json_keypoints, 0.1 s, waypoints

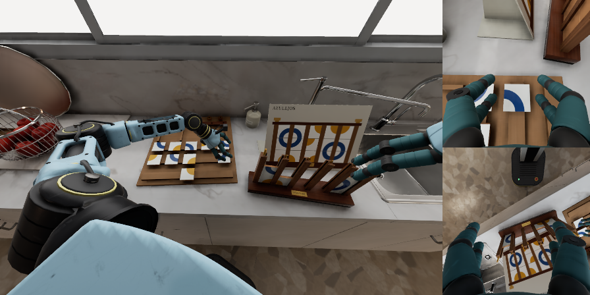R 380 -158 1307, 0 0 -100, 0 100 0, 112, tips 19 -66 131, 19 66 131, -19 66 131, -19 -66 131. L 512 255 1006, 34 -51 -79, -83 -55 0, 66, tips 18 41 131, 19 -41 131, -19 -41 131, -19 42 131. Base. Head 32 49. Camera 120 42 1532, 56 34 -75, 52 -85 0
{"right": {"points": [379.9, -158.1, 1426.6, 379.7, -224.0, 1306.6, 379.6, -92.3, 1306.5], "thumb": [18.6, -65.9, 131.2], "index": [18.6, 65.7, 131.2], "middle": [-18.6, 65.7, 131.2], "ring": [-18.6, -65.7, 131.2]}, "left": {"points": [470.9, 316.5, 1100.6, 475.9, 231.5, 1005.6, 547.9, 279.4, 1005.9], "thumb": [18.3, 41.4, 131.2], "index": [18.6, -41.3, 131.2], "middle": [-18.6, -41.5, 131.1], "ring": [-18.6, 41.6, 131.2]}, "base": [0.0, 0.0, 0.000], "head": [0.550, 0.849]}

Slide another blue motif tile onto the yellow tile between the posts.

{"right": {"points": [379.9, -158.8, 1426.4, 379.9, -224.7, 1306.4, 379.8, -93.0, 1306.4]}, "left": {"points": [470.3, 313.9, 1067.8, 475.8, 229.1, 972.7, 547.7, 277.3, 973.3], "thumb": [18.3, 41.5, 131.2], "index": [18.6, -41.7, 131.3], "middle": [-18.6, -41.8, 131.2], "ring": [-18.6, 41.8, 131.2]}, "base": [-0.4, -0.5, 0.000], "head": [0.542, 0.849]}
